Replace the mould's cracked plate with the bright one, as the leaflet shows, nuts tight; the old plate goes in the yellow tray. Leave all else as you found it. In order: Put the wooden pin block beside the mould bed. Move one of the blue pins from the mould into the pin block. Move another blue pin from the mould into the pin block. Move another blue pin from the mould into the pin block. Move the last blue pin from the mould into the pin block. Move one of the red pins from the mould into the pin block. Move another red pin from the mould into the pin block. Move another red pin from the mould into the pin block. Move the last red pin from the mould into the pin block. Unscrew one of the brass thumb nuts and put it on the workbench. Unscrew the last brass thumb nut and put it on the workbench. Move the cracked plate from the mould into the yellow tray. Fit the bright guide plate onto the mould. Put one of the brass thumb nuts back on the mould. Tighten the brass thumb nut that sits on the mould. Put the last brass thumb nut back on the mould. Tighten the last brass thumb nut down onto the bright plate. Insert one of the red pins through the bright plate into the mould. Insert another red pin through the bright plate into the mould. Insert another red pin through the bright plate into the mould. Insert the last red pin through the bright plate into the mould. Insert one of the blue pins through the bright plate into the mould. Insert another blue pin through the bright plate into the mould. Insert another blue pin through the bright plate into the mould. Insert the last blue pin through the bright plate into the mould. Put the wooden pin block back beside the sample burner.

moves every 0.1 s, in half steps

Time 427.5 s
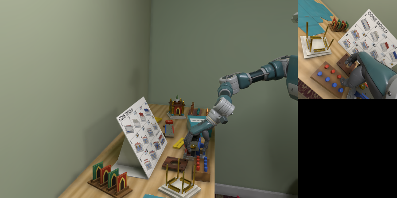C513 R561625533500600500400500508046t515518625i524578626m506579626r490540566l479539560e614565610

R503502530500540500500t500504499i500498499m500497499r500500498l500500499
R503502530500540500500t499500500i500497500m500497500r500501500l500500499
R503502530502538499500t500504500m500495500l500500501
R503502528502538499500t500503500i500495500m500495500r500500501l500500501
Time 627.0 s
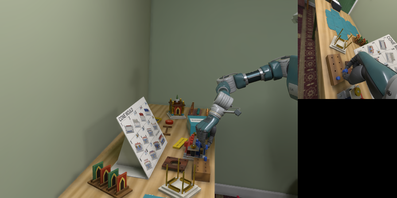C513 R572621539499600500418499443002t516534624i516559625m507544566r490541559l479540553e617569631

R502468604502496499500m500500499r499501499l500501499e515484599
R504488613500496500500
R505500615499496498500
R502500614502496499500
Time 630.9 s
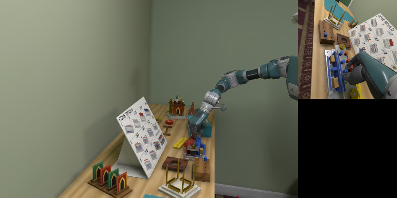C513 R571633588500600500421500439005t515532624i516560625m507544564r490543557l478541552e634568672

Rt500497500i500503500
Ri499503500m500500502r500499501l500499501
Rt500498500i499503500m500498504r500498504l501498503
R503492498m500497505r500499504l500499502
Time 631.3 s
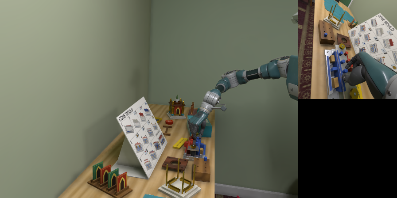C513 R571633588500600500421500439009t515530624i515564625m507544566r490541559l478540554e634568672

R503476498i500501500m500498504l500500502
R502464483i500501500m500500502r500500502l500500502
R503462458m500500502r500500502
R504472426500502500500m500500502r500500502l501500502
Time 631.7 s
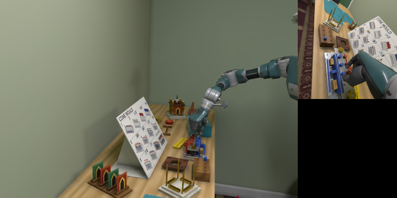C513 R572627585500600500421500439009t515529624i515565625m507542570r490541562l478540556e633566670

R504484406500504500500t500499500m500500502r500500502
R505494395500504500500r500500502l500500502
R506498392500504500500m499501502r500500502
R506498392500504500500l500500501
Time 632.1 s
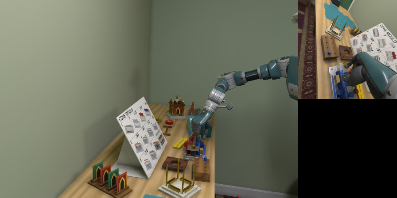C513 R572625564500600500419500441010t515528624i515566625m507542572r490541565l478540559e624569656

R505498395501504502500r500499501
R506506402501504502500m500501501l501499501
R506522415m500501501
R505534441500502500500
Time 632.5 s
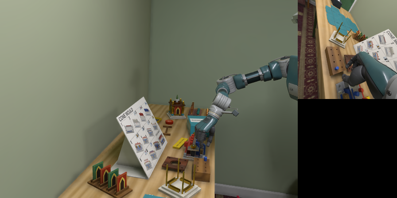C513 R573627544500600501418500443011t515528624i515566625m506543574r490540566l479539560e619572638

R503536470
R502526493
hold
hold
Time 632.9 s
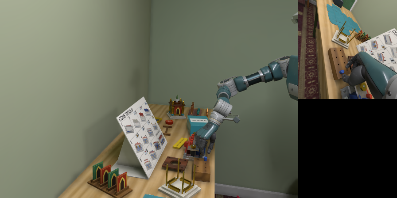C513 R573633541500600500418500443011t515528624i515566625m506543574r490540566l479539560e619575634

hold
R502500496
R502506496
R502516496
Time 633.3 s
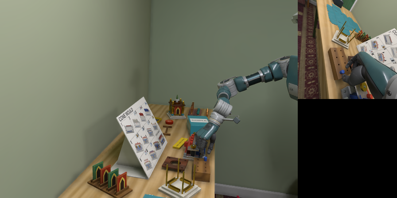C513 R573633540500600500418500443011t515528624i515566625m506543574r490540566l479539560e619575633

R502524496
R502526496
R502522499t500504500i500495500
R502516499
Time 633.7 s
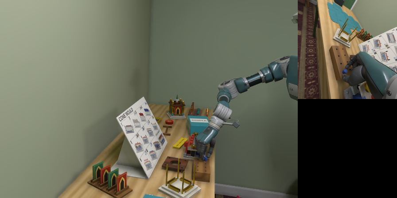C513 R573638540500600500418500443008t515530624i515563626m506543574r490540566l479539560e620577632

R502508499i500495500
Rt500503501i500496500
hold
Rt501500500
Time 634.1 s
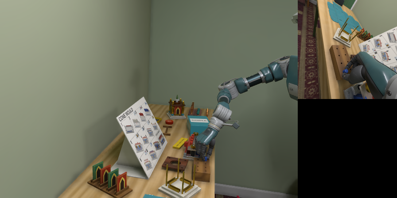C513 R573639540500600500418500443004t515533625i516560626m506543574r490540566l479539560e620577632

Rt501505498i501494498m500500499r500500499l500501499
R502490499m500500497r500500497l501500497
R502472499i501494498l501500497
R501444502t500506498m500500497r500500497l501500497
